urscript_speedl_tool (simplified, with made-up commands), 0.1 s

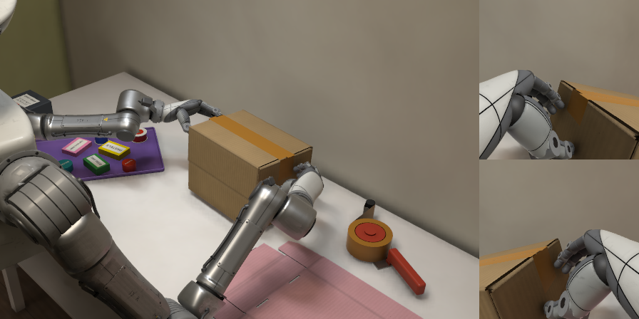R 129 897 1274, -36 51 78, 78 -29 55, 54, tips 13 16 134, 24 86 135, 6 85 135, -12 87 131. L -66 897 1502, 72 51 -48, -67 29 -69, 54, tips 13 -16 134, 24 -86 135, 6 -86 136, -11 -86 132. Base. Camera 1046, 1 55 84, 100 -1 0

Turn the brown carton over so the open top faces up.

right: speedl(in_tool([0.072, -0.005, -0.037, 0.53, 0.02, 0.76]), a=5)
right: rq_move(124)
right: set_thumb([0.000, 0.000, 0.000])
right: set_index([0.000, 0.000, 0.000])
right: set_middle([0.000, 0.000, 0.000])
right: set_ring([0.000, 0.000, 0.000])
left: speedl(in_tool([0.060, 0.002, -0.047, -0.48, -0.02, -0.74]), a=5)
left: rq_move(124)
left: set_thumb([0.000, 0.000, 0.000])
left: set_index([0.000, 0.000, 0.000])
left: set_middle([0.000, 0.000, 0.000])
left: set_ring([0.000, 0.000, 0.000])
set_base([0.000, 0.000, 0.00])
